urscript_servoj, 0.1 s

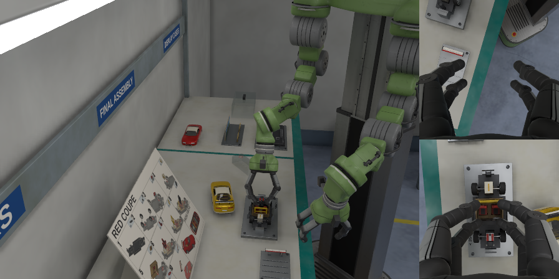R joints -24 -35 83 49 35 -91 96, 481 18 72, 28 28 -92, 70 -72 0, 26, tips 18 -21 146, 18 21 147, -18 20 148, -18 -20 148. L joints 19 11 57 33 121 165 62, 513 279 123, -20 -34 -92, -87 49 0, 75, tips 18 46 147, 18 -46 147, -18 -46 147, -18 46 147. Torso joints 735. Base. Camera 1337 876 875, -54 -72 -44, -80 60 0
servoj([-0.4166, -0.6084, 1.4521, 0.8623, 0.6139, -1.5863, 1.6767]) # right
rq_move(203) # right
set_thumb([0.018, -0.021, 0.146]) # right
set_index([0.018, 0.021, 0.147]) # right
set_middle([-0.018, 0.020, 0.148]) # right
set_ring([-0.018, -0.020, 0.148]) # right
servoj([0.3316, 0.1982, 0.9984, 0.5773, 2.1197, 2.8817, 1.0799]) # left
rq_move(102) # left
set_thumb([0.018, 0.046, 0.147]) # left
set_index([0.018, -0.046, 0.147]) # left
set_middle([-0.018, -0.046, 0.147]) # left
set_ring([-0.018, 0.046, 0.147]) # left
set_torso([0.735])
set_base([0.000, 0.000, 0.0000])

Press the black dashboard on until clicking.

servoj([-0.4157, -0.6086, 1.4418, 0.8638, 0.6088, -1.5717, 1.6676]) # right
rq_move(193) # right
set_thumb([0.018, -0.025, 0.146]) # right
set_index([0.018, 0.025, 0.147]) # right
set_middle([-0.018, 0.028, 0.148]) # right
set_ring([-0.018, -0.025, 0.148]) # right
servoj([0.3313, 0.2020, 0.9923, 0.5784, 2.1211, 2.8804, 1.0815]) # left
set_base([0.000, 0.000, -0.0003])
